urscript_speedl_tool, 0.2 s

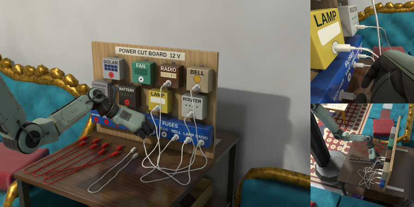R -46 591 1455, 39 77 51, 81 -2 -59, 4, tips 23 40 129, 24 74 130, 8 52 89, -13 48 81. Base. Camera 694, 0 31 95, 100 1 0

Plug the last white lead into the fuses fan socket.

speedl(in_tool([-0.155, -0.012, -0.037, 0.16, -0.46, -0.26]), a=5)
rq_move(246)
set_thumb([0.000, 0.000, 0.000])
set_index([-0.001, -0.002, -0.005])
set_middle([0.000, 0.000, 0.000])
set_ring([0.000, 0.000, 0.000])
set_base([-0.002, 0.000, 0.00])
